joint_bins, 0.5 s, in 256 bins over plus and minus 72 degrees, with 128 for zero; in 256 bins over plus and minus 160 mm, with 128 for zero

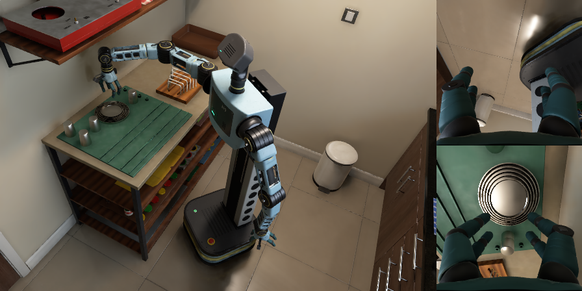R joints 91 72 -95 60 -88 87 -129, 475 -578 997, 0 0 -100, 45 -89 0, 59, tips 18 -38 131, 19 37 132, -19 38 131, -19 -38 131. L joints -12 32 -77 41 -120 16 -23, -63 328 481, -31 -5 -95, 70 -68 -19, 112, tips 19 66 131, 19 -66 131, -19 -66 131, -19 66 131. Torso joints 748. Base. Camera 705 936 2128, -38 -59 -72, -89 45 10

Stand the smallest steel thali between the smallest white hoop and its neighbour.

119 124 127 124 131 119 129 135 128 128 128 128 128 128 128 128 128 128 128 128 128 128 128 128 128 128 128 255 128 128 128 128 128 128 128 128 128 128 128 128 128 128 128 128
